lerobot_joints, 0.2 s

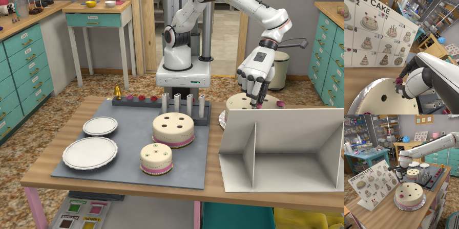R joints -39 37 67 -61 80 61, 693 360 142, 0 0 -100, 85 -53 0, 13, tips 21 43 177, 22 91 177, 10 64 89, -14 60 80, -31 59 72. Torso joints 460. Base. Camera 1763 181 694, -86 -11 -50, -12 99 -2
{"j1.pos": -39.0, "j2.pos": 37.4, "j3.pos": 66.8, "j4.pos": -60.6, "j5.pos": 79.7, "j6.pos": 60.9, "grip.pos": 9, "thumb_x.pos": 21.2, "thumb_y.pos": 43.4, "thumb_z.pos": 176.5, "index_x.pos": 21.7, "index_y.pos": 91.2, "index_z.pos": 177.5, "middle_x.pos": 9.5, "middle_y.pos": 63.8, "middle_z.pos": 88.7, "ring_x.pos": -14.1, "ring_y.pos": 60.1, "ring_z.pos": 79.9, "little_x.pos": -31.1, "little_y.pos": 59.1, "little_z.pos": 72.4, "t1.pos": 460.0, "forward.pos": 0.0, "left.pos": 0.0, "turn_left.pos": 0.0}

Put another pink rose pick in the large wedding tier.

{"j1.pos": -38.7, "j2.pos": 37.9, "j3.pos": 66.6, "j4.pos": -60.5, "j5.pos": 79.2, "j6.pos": 61.2, "grip.pos": 0, "thumb_x.pos": 21.6, "thumb_y.pos": 53.0, "thumb_z.pos": 174.3, "index_x.pos": 22.9, "index_y.pos": 82.7, "index_z.pos": 175.3, "middle_x.pos": 9.5, "middle_y.pos": 63.9, "middle_z.pos": 88.6, "ring_x.pos": -14.2, "ring_y.pos": 59.7, "ring_z.pos": 80.4, "little_x.pos": -30.2, "little_y.pos": 58.6, "little_z.pos": 72.8, "t1.pos": 460.0, "forward.pos": -0.1, "left.pos": 0.0, "turn_left.pos": 0.0}
